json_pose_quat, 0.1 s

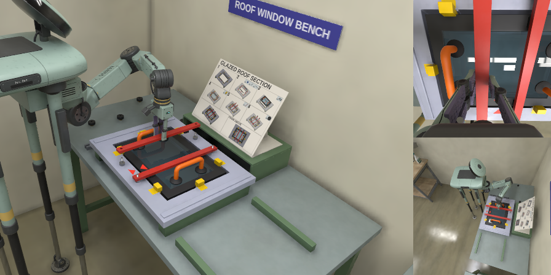R 440 -306 169, 0 1 -100, -13 -99 -1, 25. Base. Camera -386 -1246 953, 65 55 -53, 68 -73 8
{"arm": {"position": [0.440, -0.306, 0.169], "rotation": [0.003, -0.998, 0.067, -0.002], "gripper": 0.025}, "base": [0.000, 0.000, 0.000]}

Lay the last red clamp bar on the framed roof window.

{"arm": {"position": [0.439, -0.307, 0.151], "rotation": [0.001, -0.998, 0.068, -0.001], "gripper": 0.015}}
